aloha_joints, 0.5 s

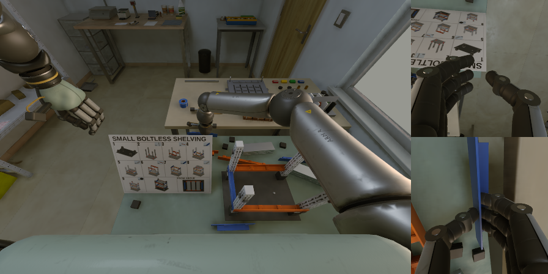R joints 85 3 -110 65 -61 -14 155, 660 0 804, 33 -1 -94, 94 -4 33, 0, tips 0 -9 144, 23 6 146, 0 5 146, -23 5 146. L joints 158 55 -143 117 -84 33 45, 433 370 1119, 0 0 -100, 2 100 0, 17, tips 0 18 145, 23 -16 146, 0 -16 147, -23 -16 146. Torso joints 724. Base. Head 0 52. Camera 131 2 1443, 62 0 -79, 0 -100 0
[2.756, 0.964, -2.490, 2.034, -1.463, 0.575, 0.789, 0.13, 0.000, 0.018, 0.145, 0.023, -0.016, 0.146, 0.000, -0.016, 0.147, -0.023, -0.016, 0.146, 1.488, 0.054, -1.925, 1.134, -1.060, -0.236, 2.707, 0.00, 0.000, -0.009, 0.144, 0.023, 0.006, 0.146, 0.000, 0.005, 0.146, -0.023, 0.005, 0.146, 0.724, 0.000, 0.000, 0.000, -0.001, 0.901]

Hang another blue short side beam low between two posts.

[2.755, 0.964, -2.490, 2.034, -1.462, 0.574, 0.789, 0.13, 0.000, 0.018, 0.145, 0.023, -0.017, 0.146, 0.000, -0.016, 0.147, -0.023, -0.016, 0.147, 1.506, 0.059, -1.921, 1.149, -1.074, -0.227, 2.717, 0.00, 0.000, 0.022, 0.122, 0.023, -0.011, 0.137, 0.000, -0.012, 0.136, -0.023, -0.014, 0.137, 0.724, 0.000, 0.000, 0.000, -0.002, 0.901]
